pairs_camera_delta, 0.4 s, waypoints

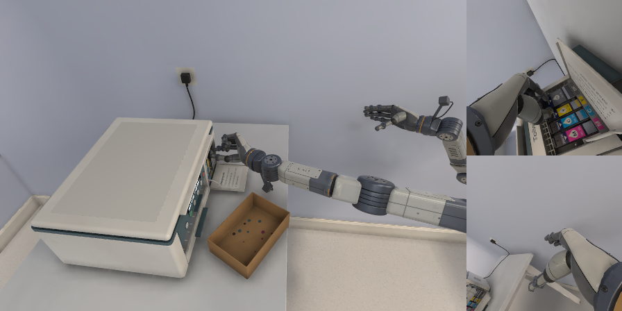R 495 -132 988, -97 16 20, 4 -67 74, 96, tips 15 -12 123, 21 106 124, 4 106 125, -13 107 122, -28 104 102. L -59 -13 922, -97 5 26, -16 66 -74, 9, tips 15 -27 124, 16 -58 126, 6 -44 75, -10 -40 66, -21 -39 60. Camera 1448, -7 -75 -65

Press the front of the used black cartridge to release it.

R: position x=+0 y=+0 z=+0 | L: position x=-1 y=+1 z=-1 rotation rx=+0.0 ry=-0.2 rz=-0.1 grip=-3 thumb thumb_x=+0 thumb_y=+0 thumb_z=+0 index index_x=+1 index_y=+7 index_z=+0 middle middle_x=+0 middle_y=+0 middle_z=+0 ring ring_x=+0 ring_y=+0 ring_z=+0 little little_x=+0 little_y=+0 little_z=+0
